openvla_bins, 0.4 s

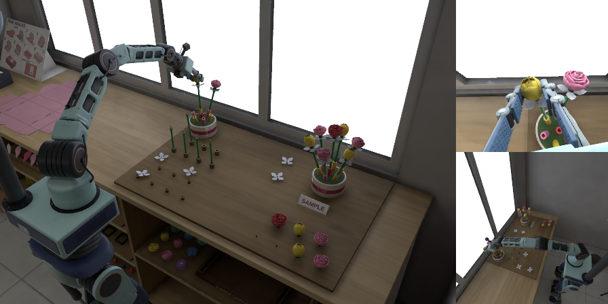R -145 -338 1973, 38 21 90, 91 11 -41, 34. Base. Camera 1152, -3 -80 -60

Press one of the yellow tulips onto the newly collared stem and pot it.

128 135 131 128 128 128 53 128 128 128
